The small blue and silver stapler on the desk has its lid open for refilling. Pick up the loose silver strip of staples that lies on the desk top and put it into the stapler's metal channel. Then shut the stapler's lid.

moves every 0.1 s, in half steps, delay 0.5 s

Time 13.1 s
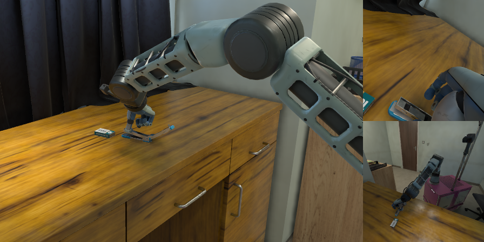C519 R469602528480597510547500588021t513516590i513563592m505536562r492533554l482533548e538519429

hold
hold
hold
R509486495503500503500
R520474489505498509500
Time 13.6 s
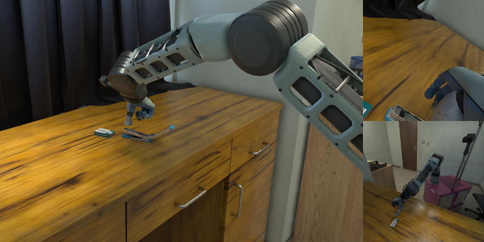C519 R469596527480597510547500588022t513515591i514564592m505536562r492534555l482533550e539518429

R542460478508496519500
R561456470512494524500
R579464464513494525500
R588482462512494527500
R588500462513494528500
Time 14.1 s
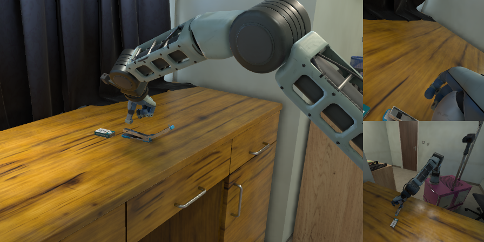C519 R470594527478597511546500589022t513515591i514564592m505536562r492534555l482533550e540516428

R577518465512496527500
R548540476509496524500
R520552489508496519500
R497538500506498511500
R490520503
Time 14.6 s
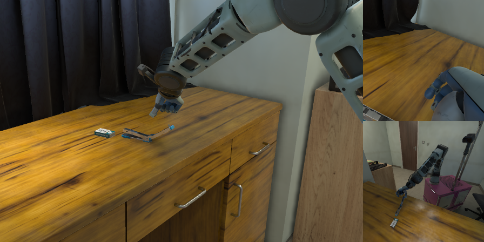C519 R489586519456587520542500591022t513515591i514564592m505536562r492534555l482533550e554498413

R493508504501500502500
hold
hold
hold
Rt500501500i500499500
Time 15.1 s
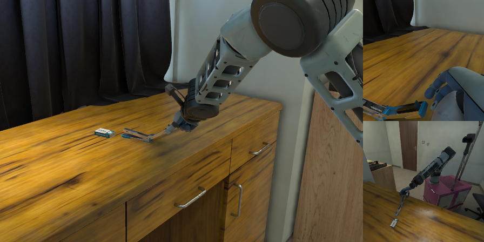C519 R496596516441577525539500592022t513515591i514564592m505536562r492534555l482533550e543503397

R501498502t500505499i500495499m500500499r500500499l501500499
Rt500503500i500497500m500501500r499500500l501500500
Rt501504500i501495500m500500501
Ri501496500m500500501r500500501
Rt501502500i501495500
Rt500502500i500495500
Rt500503500i500495500
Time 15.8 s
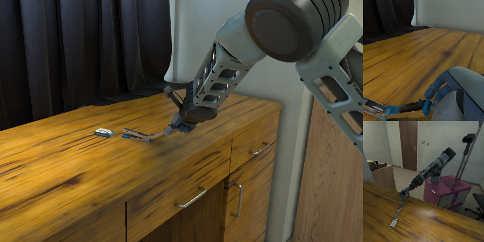C519 R495597516441577525539500592020t513516590i514562591m505536562r492534555l482533550e541505397

Rt500503500i500495500
Rt500503500i500495500
Rt500502499i500497499
Rt501510496i502491495m500500498r500500498l500500498
Rt502517492i503485490m500500497
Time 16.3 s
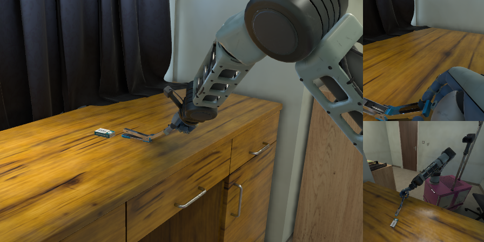C519 R495597517441577525539500592013t514521590i515555591m505537563r492534556l482533550e541505397

Rt502519490i504483488r500500497
R500494500499500496500t502520490i503481488m500500497l501500498
R498492501495500488500r500500498
R494486502492500481500t503520489m500500497r500500498l501500498
R488480505488500473500i504480487r500500498l500500498
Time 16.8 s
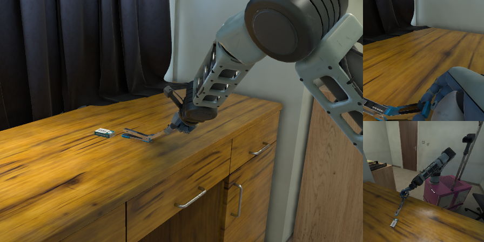C519 R495597517441577525539500592008t514523590i515552592m505536562r492534555l482533550e541505397

R485474507487500469500
R485474507488500466500m500500497r500500498l500500498
R484478506485500466500
R482480507485500466500
R482484507485500466500m500501498r499501498l500501499
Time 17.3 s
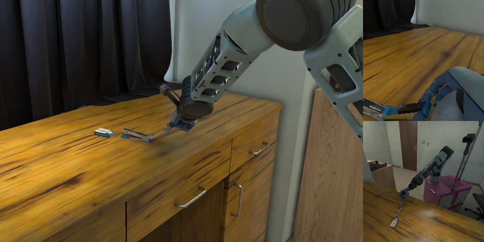C519 R495596517448582522539500592007t514524591i516552592m505537558r492534552l483533547e548500403

R479486507485500466500
R479486509486502467500
R478488508485502466500
R478490508486500465500r500501499l500501499
R478490508488500466500
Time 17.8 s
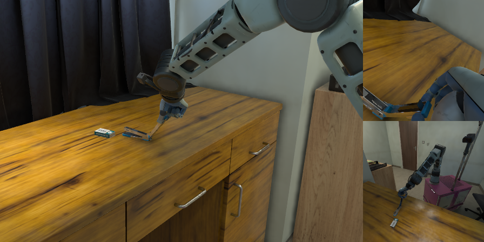C519 R491591519476596511539500592007t515524591i515551592m505537554r492534549l482533544e556498419

R475492508486500467500
R476496509485500466500
R478498511486500465500
R475502510488500466500
R468508511491502476500
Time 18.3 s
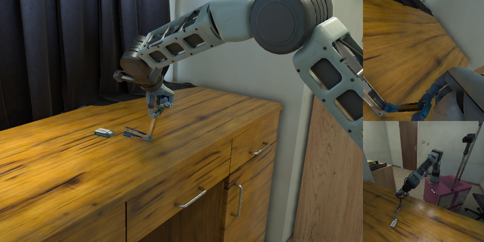C519 R486588521508600496539500592008t516524591i515551592m505538553r491535548l482534543e547510429

R462516513
R465522514505500509500
R470526514510498525500
R475520510515498534500
R478522508515500534500
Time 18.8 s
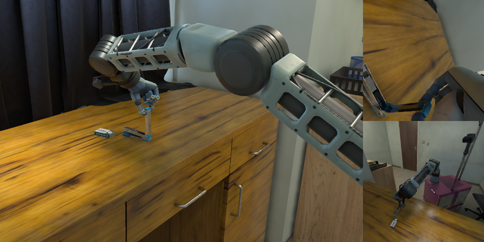C519 R480587523539591484539500592008t516524591i515552592m505538553r491535547l482535543e534533439

R479526507511500530500
R482528510509500524500
R487524506t500520489i504480486r500501500
R493518504
R496510501501500502500
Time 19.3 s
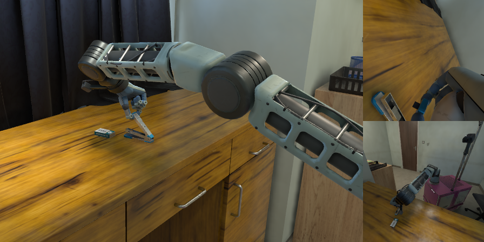C519 R470593527529595488539500592008t516524591i515552592m505538553r491535547l482535543e531542443

R500506500
hold
hold
hold
R502496499t501511495i502489494
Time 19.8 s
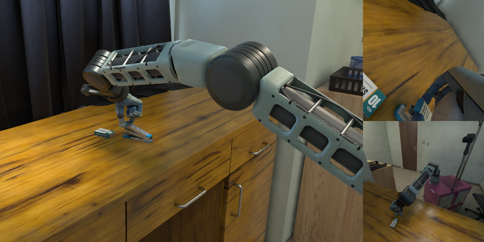C519 R465600529513599494539500592008t515524591i515552592m505538553r492536547l482535543e531539441

R502494499t501500500i500499500
Rt500498500i499501500
Rt500497500i499503500
Rt499496501i499504500
Rt499494500i499508499m500499502r500500501l500500501
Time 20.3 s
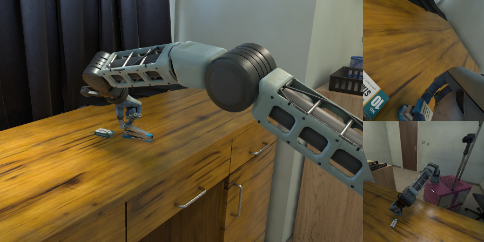C519 R465601529513599494539500592008t514524591i516552593m505538553r492536547l482535543e531539441

Rt500497499i499506499m500499506r500497503l501498502
Rt501500499i499503499m500499507r500498505l500498504
Rr500499503l500499503
R502494499t500496500i499504500m500500504r500500502l500500502
R503488497t499490501i498511501r500500502l500501503
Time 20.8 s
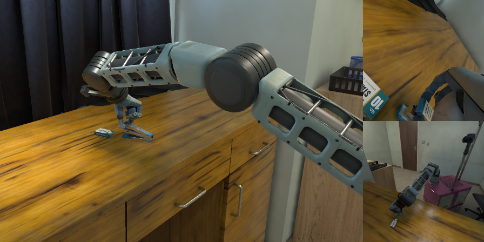C519 R465600529513599494539500592012t514521591i516555593m505538553r492536547l482535543e531539441

R503478497501500502500t498490501
R509460495504500505500t499493501r500500502l500500501
R516446492505500509500m500500501r500500502l500500501
R526436484507500518500e542416473
R533438478509500524500r500500502l501499501
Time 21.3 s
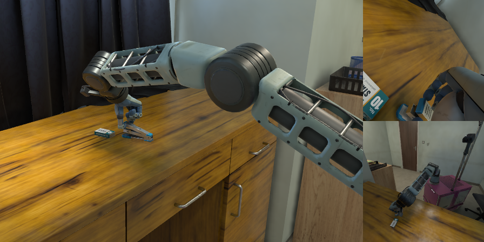C519 R465600529513599494539500592018t514518591i514561592m505536560r492534551l482533547e531539441

R535444476509500524500r500500501l501499501
R533454478509500521500
R526468484508500516500
R517480489505500512500
hold
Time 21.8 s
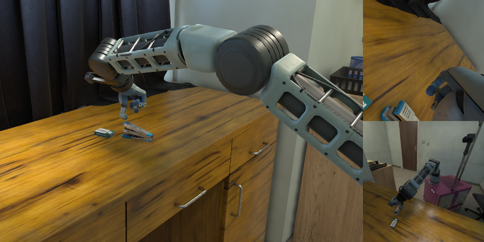C519 R468590528505600498539500592033t513508592i513571593m505536562r492534554l481534549e537527437

R503494497
R502498499
hold
hold
hold
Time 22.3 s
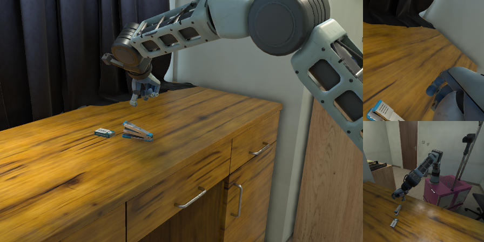C519 R474580523488599505539500592033t513508592i513571593m505536563r492534555l482533550e548509428

hold
hold
hold
hold
hold
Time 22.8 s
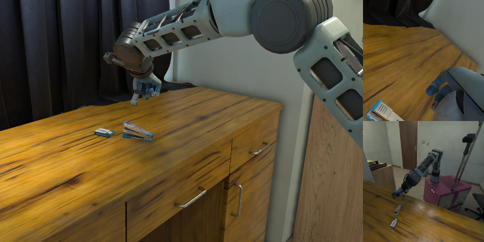C519 R474579523487599505539500592033t513508592i513571593m505536563r492534555l482533550e548508428

hold
hold
hold
hold
hold
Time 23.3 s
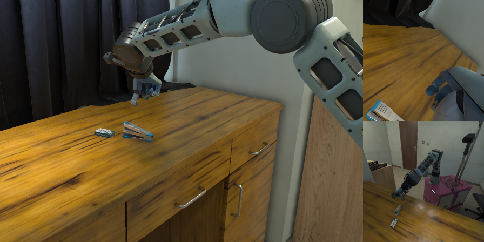C519 R474579523487599505539500592033t513508592i513571593m505536563r492534555l482533550e548508428

done
